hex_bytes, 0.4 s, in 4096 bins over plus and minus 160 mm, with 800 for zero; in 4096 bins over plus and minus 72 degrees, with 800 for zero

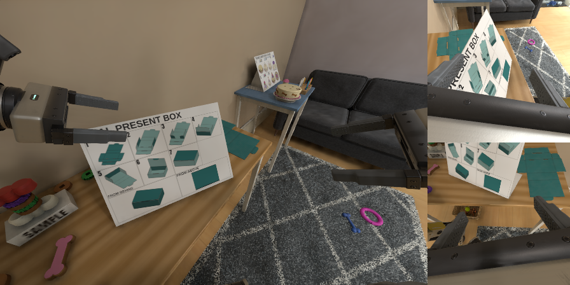R 237 182 196, -69 56 46, 47 -13 87, 110. L -211 157 266, 73 44 51, 52 13 -85, 110. Base. Camera 483, 0 64 77, 100 0 0

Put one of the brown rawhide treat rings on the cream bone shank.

80080080080080080000080080080080080080000086680680B
